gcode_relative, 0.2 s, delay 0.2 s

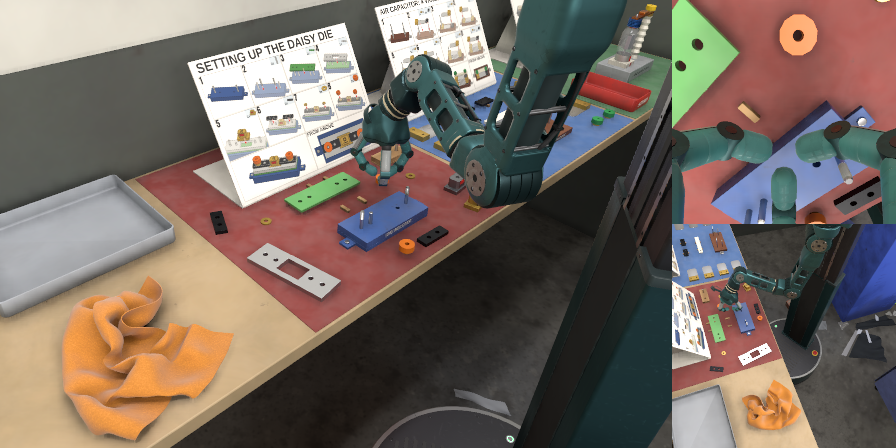R 311 -287 62, 0 1 -100, -96 30 0, 20, tips 0 -18 136, 16 9 136, -16 9 137. Base. Camera 197 678 656, 17 -79 -59, -97 -23 3

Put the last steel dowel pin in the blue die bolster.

G91 G1 X-0.4 Y-46.4 Z2.0 A0.0 B0.1 C-1.0 S20.1
